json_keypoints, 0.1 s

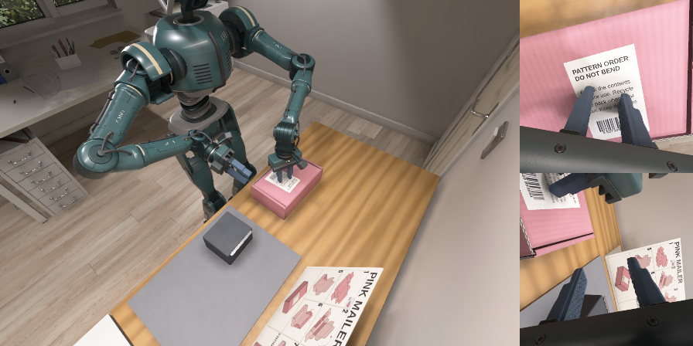R 414 -189 987, 92 14 -38, 38 -1 92, 50. L 486 -54 910, 6 0 -100, -46 -89 -3, 30. Base. Camera 789 -565 1621, -42 50 -76, 78 62 -1
{"right": {"points": [304.5, -206.5, 1032.6, 401.2, -189.2, 955.2, 427.7, -189.8, 1019.7]}, "left": {"points": [479.2, -54.2, 1029.6, 475.0, -76.3, 909.1, 497.9, -31.9, 910.5]}, "base": [0.0, 0.0, 0.000]}

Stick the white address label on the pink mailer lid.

{"right": {"points": [304.2, -206.9, 1032.2, 401.0, -189.6, 955.0, 427.4, -190.2, 1019.6]}, "left": {"points": [457.9, -53.4, 1042.6, 454.1, -75.4, 922.0, 477.0, -31.0, 923.6]}, "base": [0.1, 0.0, 0.000]}
